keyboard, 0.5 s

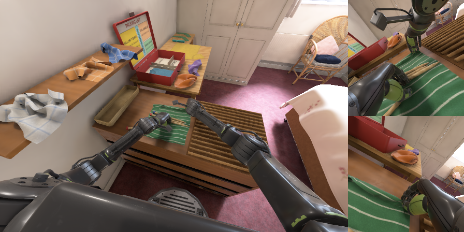R 91 592 559, -13 96 27, 30 -22 93, 0, tips 15 45 122, 22 56 125, 4 54 124, -13 52 122, -28 53 110. L -35 603 436, 24 96 17, -30 24 -92, 12, tips 15 -33 125, 21 -60 126, 4 -60 125, -12 -62 122, -28 -63 109. Base. Head 12 50. Camera 1314, 0 77 64, 100 0 0

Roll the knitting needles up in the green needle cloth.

L> f3 w1 z5 thumb 0 3 0 index 0 -3 0 middle 0 -3 0 ring 0 -1 0 little 0 -3 0
